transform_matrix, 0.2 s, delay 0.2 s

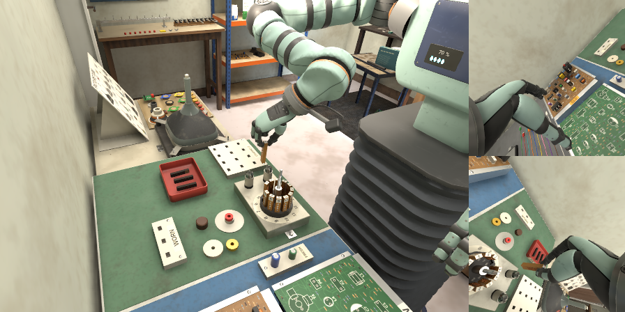R 422 -141 216, -15 -35 -92, 96 -26 -6, 0, tips 12 29 105, 13 47 106, 6 37 59. L 397 244 317, 0 0 -100, -100 0 0, 81, tips 13 10 103, 18 -89 104, 3 -90 105. Base. Camera 715 301 562, -36 -72 -59, -90 43 2
right matrix: 0.218 0.965 -0.147 0.422 0.900 -0.257 -0.352 -0.141 -0.378 -0.056 -0.924 0.216; gripper: 0.000; thumb: 0.012 0.029 0.105; index: 0.013 0.047 0.106; middle: 0.006 0.037 0.059
left matrix: 0.001 -1.000 -0.001 0.397 -1.000 -0.001 0.002 0.244 -0.002 0.001 -1.000 0.317; gripper: 0.081; thumb: 0.013 0.010 0.103; index: 0.018 -0.089 0.104; middle: 0.003 -0.090 0.105
base: 0.000 0.000 0.000

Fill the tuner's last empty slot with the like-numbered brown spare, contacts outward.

right matrix: 0.451 0.863 -0.229 0.422 0.810 -0.503 -0.302 -0.127 -0.376 -0.049 -0.925 0.181; thumb: 0.013 0.032 0.104; index: 0.014 0.043 0.104; middle: 0.006 0.037 0.060
left matrix: 0.000 -1.000 -0.002 0.397 -1.000 0.000 0.001 0.245 -0.001 0.002 -1.000 0.316
